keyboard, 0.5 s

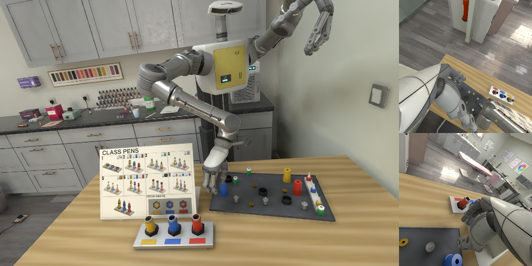R 10 494 611, -1 100 0, -69 -1 -72, 41, tips 14 22 134, 26 79 135, 7 79 136, -11 44 71. L 252 8 603, -67 73 13, -52 -59 62, 104, tips 9 10 133, 25 -112 135, 6 -113 135, -11 -113 131. Base. Camera 593, -5 40 91, 99 12 0

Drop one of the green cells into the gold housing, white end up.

R> d61 f11 w87 e8 l1
